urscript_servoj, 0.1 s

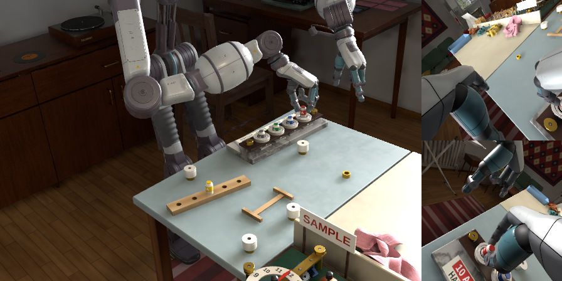R joints 46 24 -65 115 12 -80 51, 549 89 869, 4 0 -100, 94 34 4, 7, tips 21 38 153, 24 75 154, 9 56 78. L joints 57 57 -63 113 43 -57 38, 642 212 922, 0 0 -100, -94 34 0, 84, tips 22 13 152, 22 -129 153, 9 -54 93. Torso joints 550. Base. Camera 1504 -1176 1673, -65 57 -51, 68 73 -6
servoj([0.8011, 0.4242, -1.1426, 2.0047, 0.2048, -1.4020, 0.8935]) # right
rq_move(239) # right
set_thumb([0.021, 0.038, 0.153]) # right
set_index([0.024, 0.075, 0.154]) # right
set_middle([0.009, 0.056, 0.078]) # right
servoj([0.9992, 0.9918, -1.1069, 1.9733, 0.7536, -0.9998, 0.6578]) # left
rq_move(74) # left
set_thumb([0.022, 0.013, 0.152]) # left
set_index([0.022, -0.129, 0.153]) # left
set_middle([0.009, -0.054, 0.093]) # left
set_torso([0.550])
set_base([0.000, 0.000, 0.0000])

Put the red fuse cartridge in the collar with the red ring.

servoj([0.7957, 0.4243, -1.1447, 1.9979, 0.1981, -1.3931, 0.8944]) # right
rq_move(255) # right
set_thumb([0.022, 0.046, 0.151]) # right
set_index([0.026, 0.067, 0.152]) # right
rq_move(73) # left
set_thumb([0.022, 0.014, 0.152]) # left
set_index([0.022, -0.130, 0.153]) # left
set_base([0.000, 0.000, 0.0001])
